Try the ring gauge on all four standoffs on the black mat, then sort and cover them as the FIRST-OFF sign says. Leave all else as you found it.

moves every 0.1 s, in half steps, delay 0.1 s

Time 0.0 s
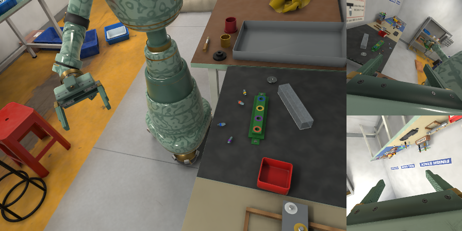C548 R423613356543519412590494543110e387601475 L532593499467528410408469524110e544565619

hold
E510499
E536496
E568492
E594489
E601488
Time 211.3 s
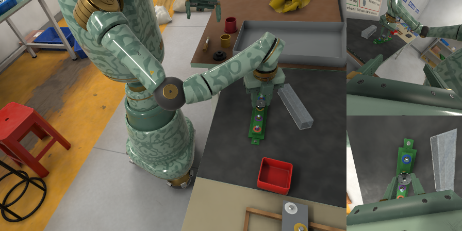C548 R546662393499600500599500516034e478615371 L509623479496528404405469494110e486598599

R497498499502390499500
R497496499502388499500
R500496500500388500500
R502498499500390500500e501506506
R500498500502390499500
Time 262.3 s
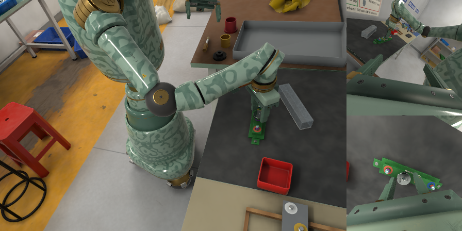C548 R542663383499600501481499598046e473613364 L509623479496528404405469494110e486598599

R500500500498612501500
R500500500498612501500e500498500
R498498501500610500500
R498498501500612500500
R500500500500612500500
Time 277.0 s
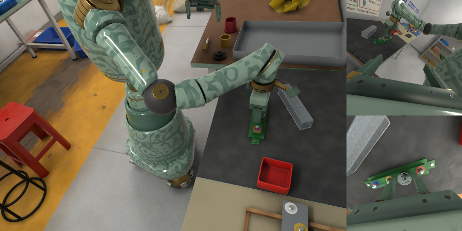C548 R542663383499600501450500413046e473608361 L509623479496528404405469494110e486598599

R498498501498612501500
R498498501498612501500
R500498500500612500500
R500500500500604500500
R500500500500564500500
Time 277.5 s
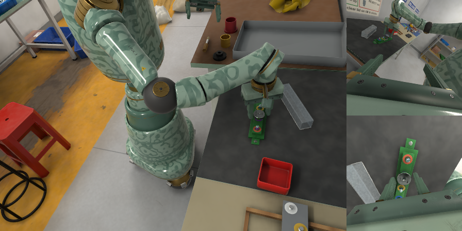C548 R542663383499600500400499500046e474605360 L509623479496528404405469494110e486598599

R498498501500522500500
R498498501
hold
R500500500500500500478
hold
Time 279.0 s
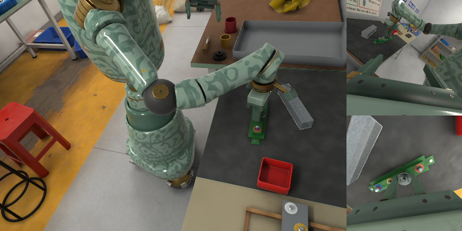C548 R542663383499600501455501411035e473607361 L509623479496528404405469494110e486598599

R498500501500388500500
R498500501502388499500e497512506
R498498501502390499500
R498498501500390500500
R499498503500388500500
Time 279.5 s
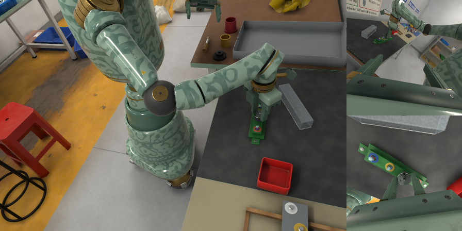C548 R542663382500600501554501416035e473609362 L509623479496528404405469494110e486598599

R499498503500388500500
R498498501502388499500
R498498501502388499500
R498498501500390500500e500510507
R498498501500390500500
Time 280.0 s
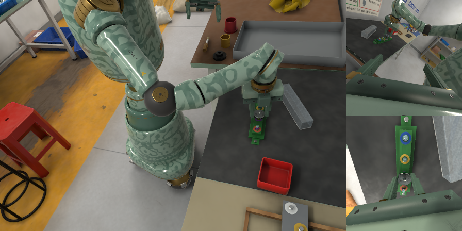C548 R542663382500600501600500505035e473610362 L509623479496528404405469494110e486598599

R498500501501388502500
R498500501500388500500
R498500501500388500500
R498498501502388499500
R498498501503388501500e499510505
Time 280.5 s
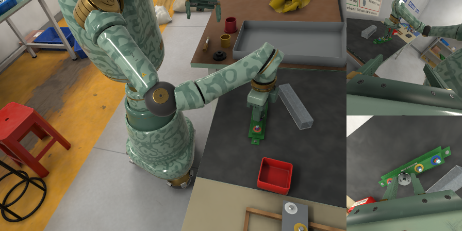C548 R543663383500600500546500589035e473612364 L509623479496528404405469494110e486598599

R498498501500388500500
R498498501500390500500
R498498501500390500500
R497498499500396500512
R497498499500436500500
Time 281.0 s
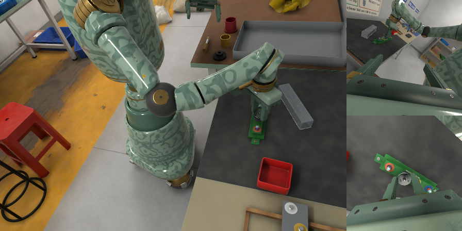C548 R542663383500600500446499584035e473614365 L509623479496528404405469494110e486598599

R500500500501486502500
R500500500501544502500
R500500500500588500500
R500498500500608500500e497500499
R498498501500612500500
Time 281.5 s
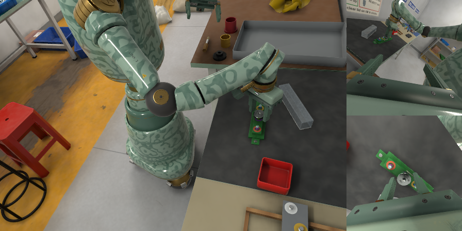C548 R542663383499600501450499587047e473613364 L509623479496528404405469494110e486598599

R498500501498612501500
R500498500498612501500
R500498500500612500500
R499498498500612500500
R499500498500610500500
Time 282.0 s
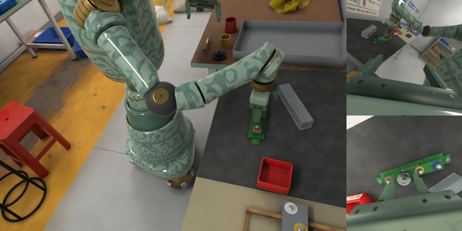C548 R543663383499600501551500586047e473612364 L509623479496528404405469494110e486598599

R500500500500610500500
R498498501498612501500e500498500
R498498501498612501500
R498500501500612500500
R500500500500612500500
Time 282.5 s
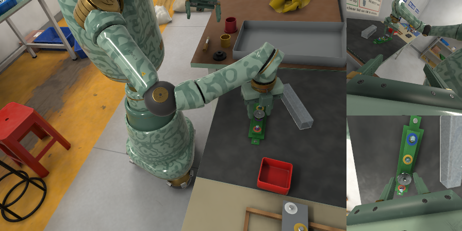C548 R542663383499600500600501500047e473611363 L509623479496528404405469494110e486598599

R500498500500612500500
R500498500500610500500
R500498500500610500500
R498500501501612502500
R498500501501612502500
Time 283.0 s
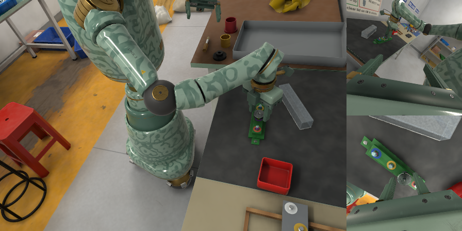C548 R542663383500600500550501413047e473609361 L509623479496528404405469494110e486598599

R500500500500612500500e500500500
R500498500500610500500
R498498501500610500500
R500498500500612500500
R499500498500612500500
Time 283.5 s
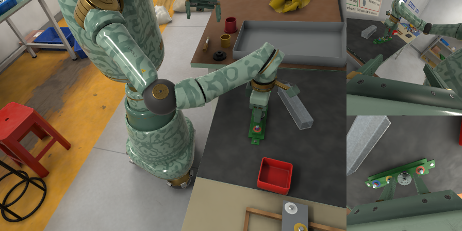C548 R542663383499600501459501409047e473607361 L509623479496528404405469494110e486598599

R499500498498610501500
R500498500500612500500
R498498501500612500500
R498498501500604500500
R500500500500564500500
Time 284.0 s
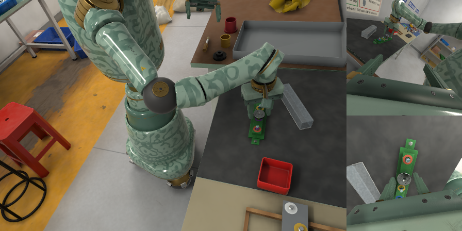C548 R542663383499600500400499500047e474605360 L509623479496528404405469494110e486598599

R500500500500524500500
hold
hold
hold
R500500500500498500478
hold
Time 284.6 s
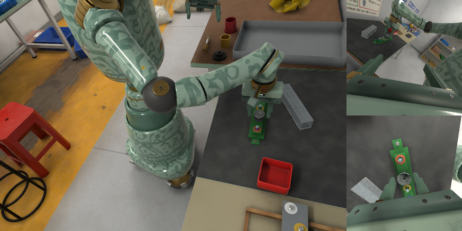C548 R542663383499600500404499529047e474605359 L509623479496528404405469494110e486598599

R500500500500490500500
R498498501500452500500
R498498501502412499500
R500498500502392499500e498512504
R500498500500388500500
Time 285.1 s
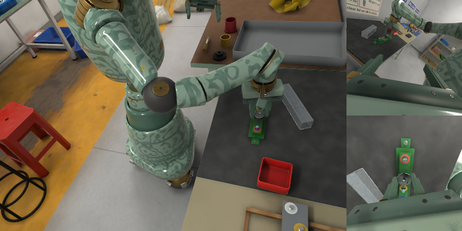C548 R542663383499600500400499504034e474605360 L509623479496528404405469494110e486598599

R500500500500388500500
R500500500500390500500
R498498501500390500500
R498498501500388500500
R500498500502388499500
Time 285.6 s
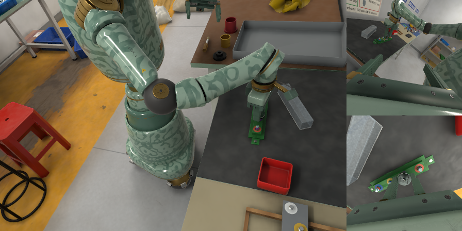C548 R542663383499600501454500411034e474607361 L509623479496528404405469494110e486598599

R500498500502388499500
R500498500500388500500e497512506
R500500500500388500500
R498500501500388500500
R498498501501390497500
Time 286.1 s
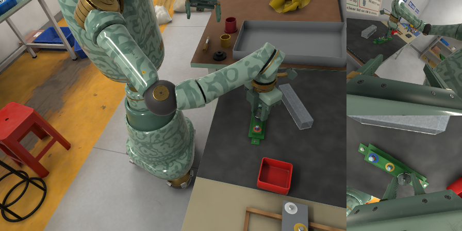C548 R542663383499600501546501411034e473609362 L509623479496528404405469494110e486598599

R500498500502388499500
R500498500500388500500
R500498500500388500500
R498498501500390500500
R498498501502388499500e497510506
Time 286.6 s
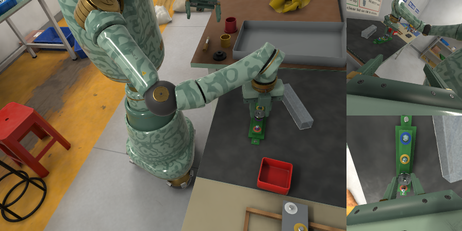C548 R543663382499600501600501505034e473610362 L509623479496528404405469494110e486598599

R498498501502388499500
R500498500502388499500
R500498500500390500500
R497498499499388498500
R497498499501388497500
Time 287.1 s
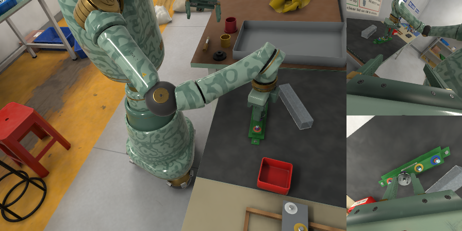C548 R543662383499600501555500584034e473612364 L509623479496528404405469494110e486598599

R500498500502388499500e499510505
R500496500500390500500
R500498500500388500500
R500498500500396500500
R498498501500436500500
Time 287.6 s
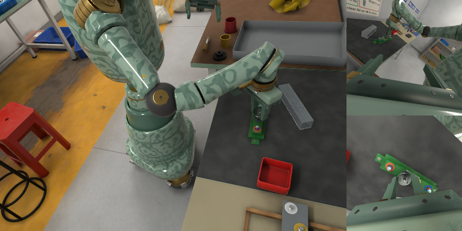C548 R543662382499600501445499584034e473614364 L509623479496528404405469494110e486598599

R498498501500478500500
R500500500500496500500
hold
hold
R498490501
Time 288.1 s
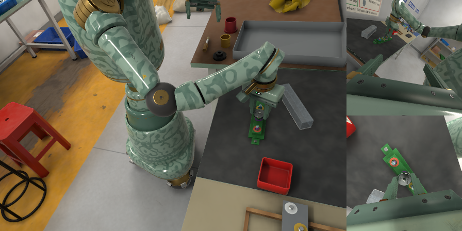C548 R543662383499600501424499565034e473614365 L509623479496528404405469494110e486598599

R496482498
R495482487500506500500
R490486475500510500500
R487492466500512500500
R486498464500512500500
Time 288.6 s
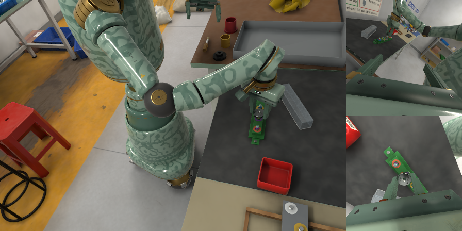C548 R542659381499600500426499567034e472612362 L509623479496528404405469494110e486598599

R488502468500512500500
R490504475500510500500
R493504483500506500500
R496504489500504500500
hold
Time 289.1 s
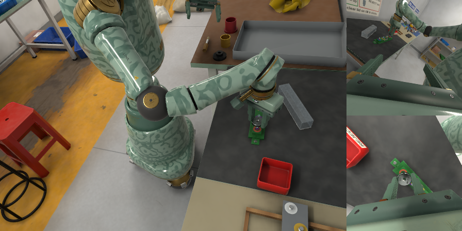C548 R539660373499600501433499574034e468611359 L509623479496528404405469494110e486598599

hold
R498500501
hold
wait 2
R501502502
R503506501e501510509
